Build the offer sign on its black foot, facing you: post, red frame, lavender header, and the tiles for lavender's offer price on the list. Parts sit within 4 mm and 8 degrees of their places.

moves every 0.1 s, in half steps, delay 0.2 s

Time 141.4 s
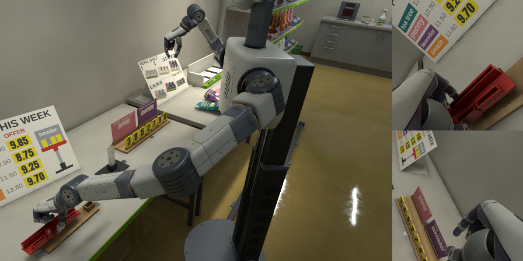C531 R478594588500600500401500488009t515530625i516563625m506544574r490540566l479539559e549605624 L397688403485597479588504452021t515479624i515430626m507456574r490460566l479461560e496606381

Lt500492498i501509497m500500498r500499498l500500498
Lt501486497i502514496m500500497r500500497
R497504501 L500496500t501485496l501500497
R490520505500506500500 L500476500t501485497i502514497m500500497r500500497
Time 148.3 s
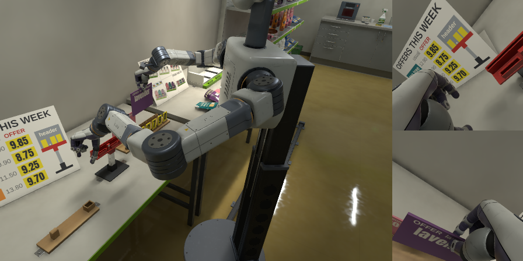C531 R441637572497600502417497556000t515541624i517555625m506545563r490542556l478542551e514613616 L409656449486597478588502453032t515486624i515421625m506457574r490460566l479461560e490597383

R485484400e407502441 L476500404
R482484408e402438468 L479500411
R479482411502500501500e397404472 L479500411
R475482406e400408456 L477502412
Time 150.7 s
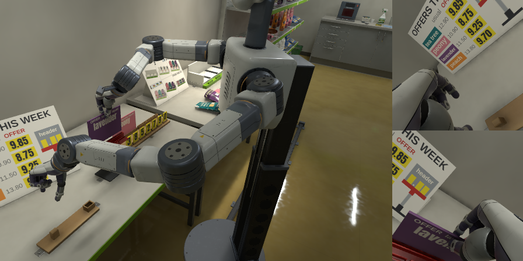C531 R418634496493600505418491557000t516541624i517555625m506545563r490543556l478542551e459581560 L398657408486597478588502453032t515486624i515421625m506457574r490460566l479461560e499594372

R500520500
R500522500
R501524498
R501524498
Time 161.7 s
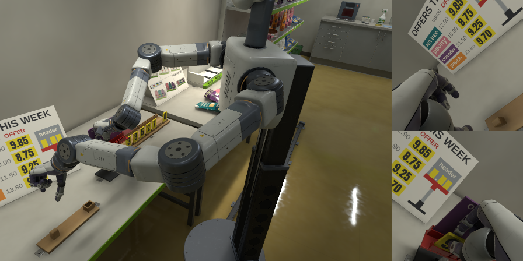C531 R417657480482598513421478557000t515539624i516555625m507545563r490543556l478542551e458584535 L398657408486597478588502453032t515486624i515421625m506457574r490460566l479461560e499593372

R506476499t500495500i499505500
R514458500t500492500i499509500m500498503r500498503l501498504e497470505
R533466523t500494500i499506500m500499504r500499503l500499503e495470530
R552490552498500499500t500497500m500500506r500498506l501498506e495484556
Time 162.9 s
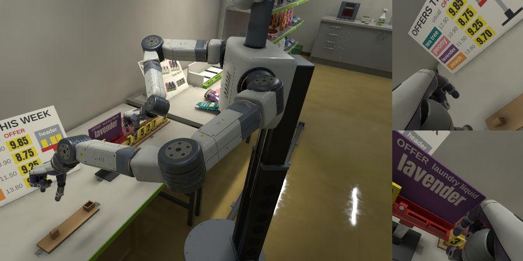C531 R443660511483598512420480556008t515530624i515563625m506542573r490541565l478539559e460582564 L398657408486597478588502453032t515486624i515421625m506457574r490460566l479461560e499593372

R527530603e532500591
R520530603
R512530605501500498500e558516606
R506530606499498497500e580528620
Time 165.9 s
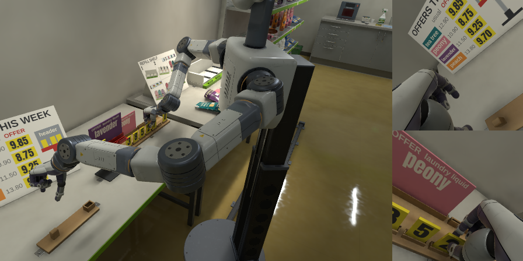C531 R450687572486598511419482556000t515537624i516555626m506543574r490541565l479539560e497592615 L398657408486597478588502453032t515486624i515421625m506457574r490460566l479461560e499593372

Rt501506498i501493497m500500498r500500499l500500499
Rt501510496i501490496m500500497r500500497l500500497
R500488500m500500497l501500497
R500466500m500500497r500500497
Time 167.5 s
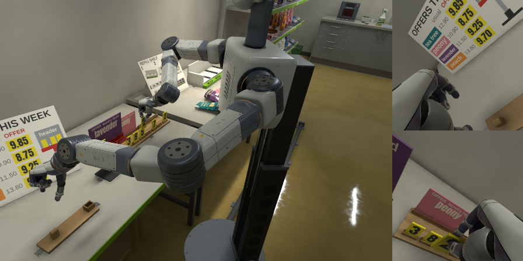C531 R449658535485598512420481556000t515538624i516553625m506544564r490542556l478541552e473591591 L398657408486597478588502453032t515486624i515421625m506457574r490460566l479461560e499593372

R465472398499500502500e444460391
R460470403e450434388
R457468404501502503500e460424392
R454468405e470420386
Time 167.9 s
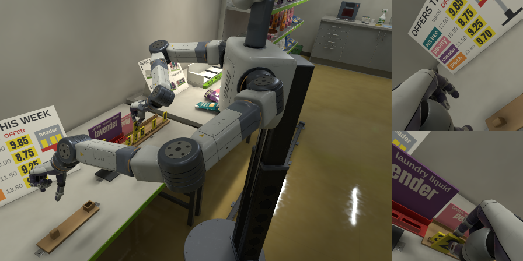C531 R444653516485598512420481557000t515538624i516553625m506545563r490542556l478542551e464588575 L398657408486597478588502453032t515486624i515421625m506457574r490460566l479461560e499593372

R452478420e485438408
R450492445e494470442
R457510475e498500473
R464520501
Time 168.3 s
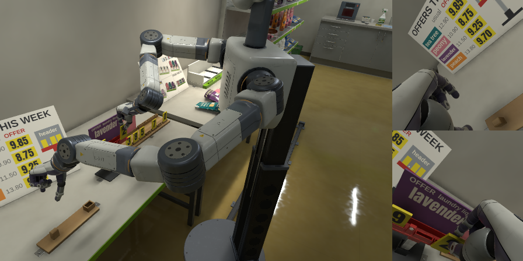C531 R433647495484598512421480557000t515538624i516553625m506545563r490542556l478542551e457573550 L398657408486597478588502453032t515486624i515421625m506457574r490460566l479461560e499594372

R476520511
hold
R497502501
hold
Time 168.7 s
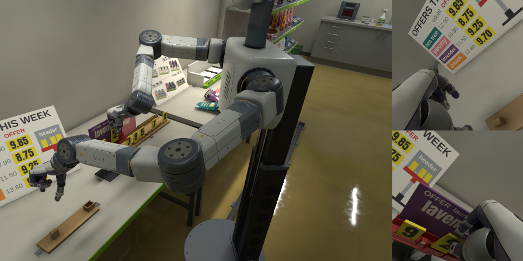C531 R426650494484598512421480557000t515538624i516553625m506545563r490542556l478542551e457575549 L398657409486597478588502453032t515486624i515421625m506457574r490460566l479461560e499593372

hold
R500504500501498503500
R499510502502498504500
R499512502502498504500
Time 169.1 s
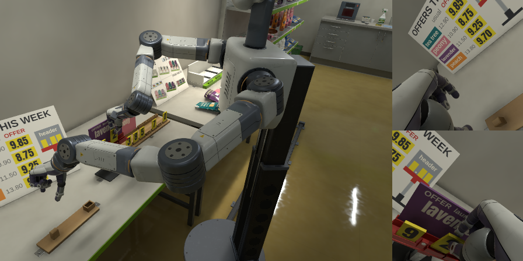C531 R426650494483598512420480557000t515538624i516553625m506545563r490542556l478542551e457575549 L398657408486597478588502453032t515486624i515421625m506457574r490460566l479461560e499593372

R499512502502498501500
R499512502
R497514501498498496500
R496512502496500495500
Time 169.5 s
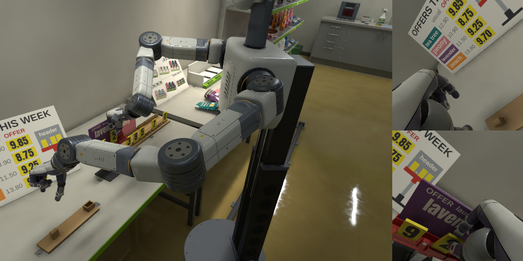C531 R426653494482597513420477555000t515538624i516553625m506545563r490542556l478542551e457576549 L398657408486597478588502453032t515486624i515421625m506457574r490460566l479461560e499593372

R496512502497500493500
R497512501
R497514501498500496500
hold
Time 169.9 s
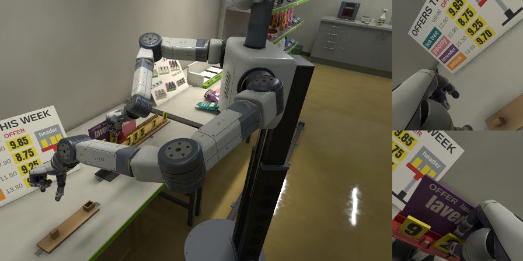C531 R425655495485598511419481556000t515538624i516553625m506545563r490542556l478542551e457577550 L398657408486597478588502453032t515486624i515421625m506457574r490460566l479461560e499593372

hold
hold
R500502500
hold
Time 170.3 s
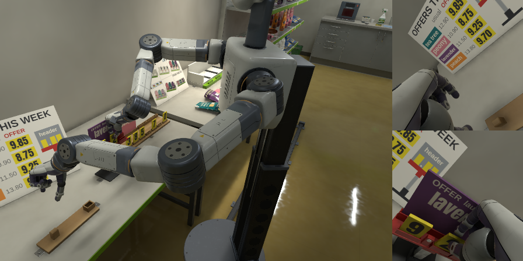C531 R425657495486599510419483556000t515538624i516553625m506545563r490542556l478542551e457578550 L398657408486597478588502453032t515486624i515421625m506457574r490460566l479461560e499593372

hold
R500500500t501504499i501495499
Rt500499500i500499500
R500498500t500498500i500502500
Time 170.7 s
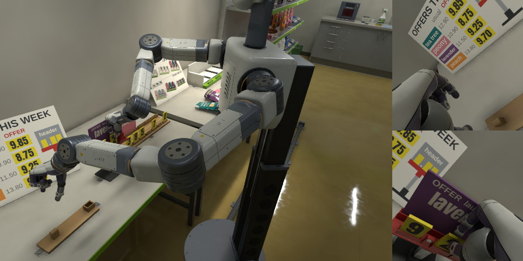C531 R425657495486598510419483556000t515538624i516553625m506545563r490542556l478542551e457578550 L398657408486597478588502453032t515486624i515421625m506457574r490460566l479461560e499593372

R500494500t500496500i499504499
R504478498t500493500i499509499m500500502r500499502l500500501
R513462499t500493500i499509500m500497504r500499504l501498503e498474503
R533470519502500501500t500497500m500499507l501497504e500476519
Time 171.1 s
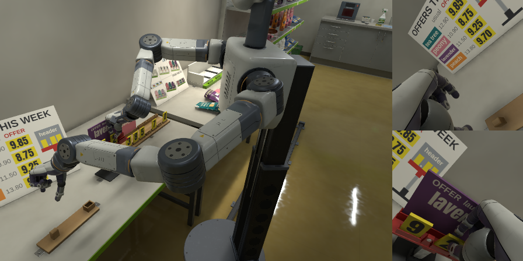C531 R425656495486599510419483556000t515536624i516555625m506545563r490542556l478542551e457578551 L398657408486597478588502453032t515486624i515421625m506457574r490460566l479461560e499593372

R554494541m500500504r500499507l501498505e502490534
R566520561502500501500m500500503r500499505e504504545
R568534569501500503500i500499500m500500502r500499505l500500503
R563540576m500500502
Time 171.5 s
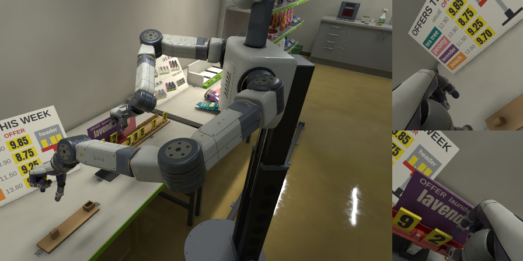C531 R433652500485598511419482555008t515530624i515564625m506543569r490541562l479539556e458575557 L398657408486597478588502453032t515486624i515421625m506457574r490460566l479461560e499593372

R556542580502500501500m500500502l500500502
R544544587m500500502e516514560
R534542592502500501500m500500502
R515538595m500500502e533520582
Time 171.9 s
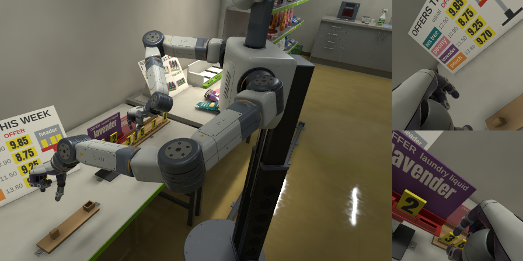C531 R446660516484598512419480555008t515531624i515563625m506543571r490540566l478539559e461579569 L398657408486597478588502453032t515486624i515421625m506457574r490460566l479461560e499593372

R502538598502500501500m500500502e550540600
R492538602m500501502e568546614
R489536604501500503500e579542611
R486536600502500504500e581532601
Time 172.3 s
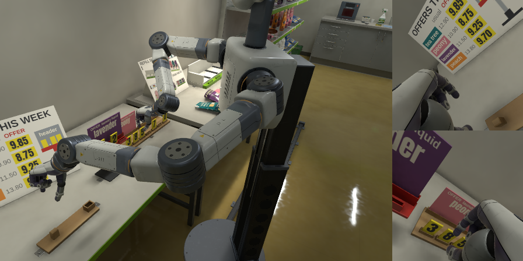C531 R448668536483598512419479555007t515531624i515563625m506543573r490540566l478539560e471586589 L398657408486597478588502453032t515486624i515421625m506457574r490460566l479461560e499593372

R485538595e577528580
R487546570
R488554542
R491554518
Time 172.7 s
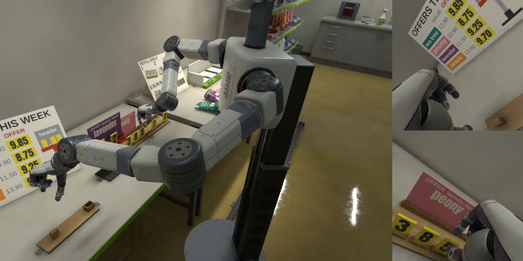C531 R446675554482597513419477555008t515531624i515563625m507544574r490540566l478539560e483590604 L398657408486597478588502453032t515486624i515421625m506457574r490460566l479461560e499594372

R493546507
R496526502
hold
hold
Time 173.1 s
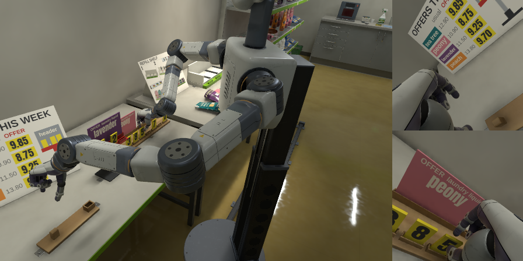C531 R444686560482597514419477555008t515531624i515563625m507544574r490540566l478539560e485595605 L398657408486597478588502453032t515486624i515421625m506457574r490460566l479461560e499593372

hold
Rt500504500i500495500
hold
Ri500495500
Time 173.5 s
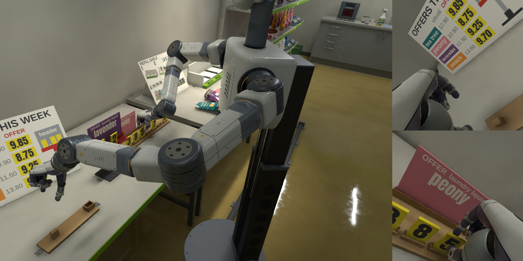C531 R444687560481597513420477555008t515531624i515563625m507544574r490540566l478539560e485595605 L398657408486597478588502453032t515486624i515421625m506457574r490460566l479461560e499593372

Rt500503500i501495500
Rt500503500i501495500
Rt500503500i501495500
Rt500503501i501495500
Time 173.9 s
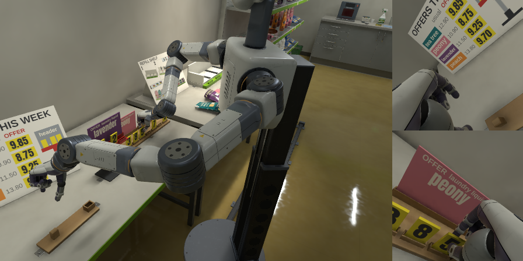C531 R444687560481597513420477555000t515536624i516556626m506544574r490540566l478539560e485595605 L398657408486597478588502453032t515486624i515421625m506457574r490460566l479461560e499593372

Rt500499500i500498499
Rt500504499i500494498m500500499r500500499l500500499
Rt501509496i501491496m500500497r500500497l501500497
R500498500t501511496
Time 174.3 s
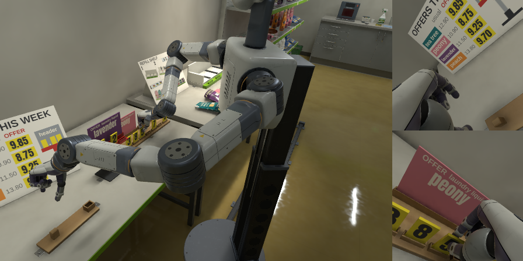C531 R444687560481597513420477555000t515536625i516553626m506544574r490540566l478539559e485595605 L398657408486597478588502453032t515486624i515421625m506457574r490460566l479461560e499593372

R500478500i501491497m500500497r500500497
R500458493m500500497r500500497l501501497
R504444467501500503500i502490497m500500497
R510444440m500500497r500500497
